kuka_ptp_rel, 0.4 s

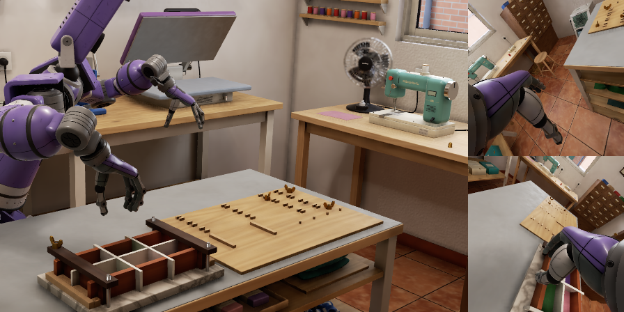R joints 126 115 -82 92 120 -82 -59, 294 -550 130, 0 0 -100, 80 60 0, 46, tips 15 16 125, 21 77 126, 4 77 125, -12 78 122. L joints 58 70 -8 131 63 -89 41, 456 302 121, 0 0 -100, -100 0 0, 96, tips 15 12 123, 21 -106 124, 4 -106 125, -13 -107 122. Torso joints 360. Base. Camera 410 -1979 654, 10 96 -27, 100 -9 4

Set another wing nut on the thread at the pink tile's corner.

R: GRIP(46.1)
SET_base({forward 79.5, left 62.2, turn_left 0.66})
